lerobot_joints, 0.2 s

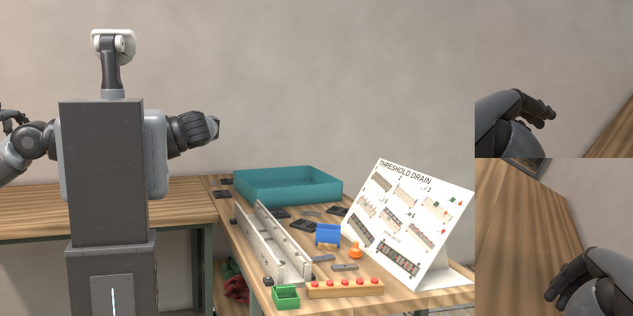R joints 77 33 -66 74 90 -54 -13, 671 45 161, 1 2 -100, 42 91 2, 24, tips 17 26 123, 25 67 125, 6 67 124, -13 40 67. L joints -1 48 39 127 76 -74 -8, 506 421 332, 48 -17 -86, -81 30 -51, 96, tips 17 13 122, 29 -106 123, 6 -107 125, -18 -107 121. Torso joints 654. Base. Camera -1100 -166 565, 96 -15 -21, -16 -99 0
{"right_j1.pos": 76.8, "right_j2.pos": 33.4, "right_j3.pos": -66.3, "right_j4.pos": 74.4, "right_j5.pos": 90.2, "right_j6.pos": -53.9, "right_j7.pos": -13.4, "right_grip.pos": 25, "right_thumb_x.pos": 16.6, "right_thumb_y.pos": 26.2, "right_thumb_z.pos": 123.4, "right_index_x.pos": 25.4, "right_index_y.pos": 67.2, "right_index_z.pos": 124.7, "right_middle_x.pos": 5.6, "right_middle_y.pos": 66.7, "right_middle_z.pos": 124.4, "right_ring_x.pos": -13.1, "right_ring_y.pos": 40.2, "right_ring_z.pos": 66.8, "left_j1.pos": -0.5, "left_j2.pos": 48.1, "left_j3.pos": 39.3, "left_j4.pos": 126.6, "left_j5.pos": 76.4, "left_j6.pos": -73.8, "left_j7.pos": -7.6, "left_grip.pos": 100, "left_thumb_x.pos": 16.9, "left_thumb_y.pos": 12.7, "left_thumb_z.pos": 122.0, "left_index_x.pos": 29.1, "left_index_y.pos": -106.0, "left_index_z.pos": 123.5, "left_middle_x.pos": 5.6, "left_middle_y.pos": -106.9, "left_middle_z.pos": 124.6, "left_ring_x.pos": -18.0, "left_ring_y.pos": -107.0, "left_ring_z.pos": 121.0, "t1.pos": 654.2, "forward.pos": 0.0, "left.pos": 0.0, "turn_left.pos": 0.0}

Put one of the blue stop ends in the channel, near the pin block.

{"right_j1.pos": 76.7, "right_j2.pos": 33.7, "right_j3.pos": -66.3, "right_j4.pos": 74.6, "right_j5.pos": 90.2, "right_j6.pos": -53.8, "right_j7.pos": -13.4, "right_grip.pos": 26, "right_thumb_x.pos": 16.3, "right_thumb_y.pos": 26.0, "right_thumb_z.pos": 123.2, "right_index_x.pos": 25.3, "right_index_y.pos": 67.4, "right_index_z.pos": 124.7, "right_middle_x.pos": 5.6, "right_middle_y.pos": 66.9, "right_middle_z.pos": 124.5, "right_ring_x.pos": -13.1, "right_ring_y.pos": 40.0, "right_ring_z.pos": 67.1, "left_j1.pos": -0.6, "left_j2.pos": 48.1, "left_j3.pos": 39.2, "left_j4.pos": 126.9, "left_j5.pos": 76.3, "left_j6.pos": -73.7, "left_j7.pos": -7.5, "left_grip.pos": 100, "left_thumb_x.pos": 16.9, "left_thumb_y.pos": 12.7, "left_thumb_z.pos": 122.0, "left_index_x.pos": 29.1, "left_index_y.pos": -106.0, "left_index_z.pos": 123.5, "left_middle_x.pos": 5.6, "left_middle_y.pos": -106.9, "left_middle_z.pos": 124.6, "left_ring_x.pos": -18.0, "left_ring_y.pos": -107.0, "left_ring_z.pos": 121.0, "t1.pos": 654.1, "forward.pos": 0.0, "left.pos": 0.0, "turn_left.pos": -2.6}
